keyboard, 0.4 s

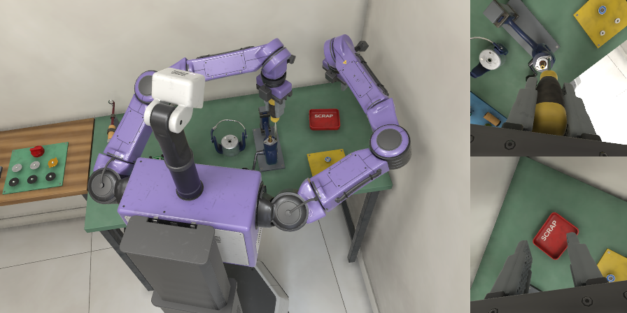R 242 1054 1020, 13 93 33, 67 17 -72, 44. L 25 987 859, 0 100 0, 69 0 -72, 30. Base. Camera 1281, -8 82 57, 100 9 0

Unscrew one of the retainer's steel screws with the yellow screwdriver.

L> a1 q45 x29
